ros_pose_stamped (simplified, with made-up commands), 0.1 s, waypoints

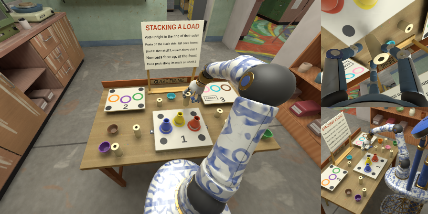R 577 -99 183, 31 17 -94, 81 47 35, 48, tips 0 -40 146, 26 11 149, -26 11 149. Base. Head -6 49. Camera 18 143 738, 66 -7 -75, -10 -99 0
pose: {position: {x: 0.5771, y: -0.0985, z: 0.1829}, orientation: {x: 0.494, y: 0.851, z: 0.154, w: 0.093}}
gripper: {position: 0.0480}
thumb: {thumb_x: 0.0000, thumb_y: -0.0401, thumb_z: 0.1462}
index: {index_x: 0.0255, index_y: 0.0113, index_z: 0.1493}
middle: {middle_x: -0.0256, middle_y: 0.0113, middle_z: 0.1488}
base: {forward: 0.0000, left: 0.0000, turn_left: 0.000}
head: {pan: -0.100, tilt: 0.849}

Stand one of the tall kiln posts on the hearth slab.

pose: {position: {x: 0.5567, y: -0.1210, z: 0.1753}, orientation: {x: 0.493, y: 0.852, z: 0.154, w: 0.088}}
gripper: {position: 0.0339}
thumb: {thumb_x: 0.0000, thumb_y: -0.0402, thumb_z: 0.1462}
index: {index_x: 0.0131, index_y: 0.0088, index_z: 0.1460}
middle: {middle_x: -0.0141, middle_y: 0.0088, middle_z: 0.1456}
base: {forward: 0.0001, left: 0.0001, turn_left: 0.000}
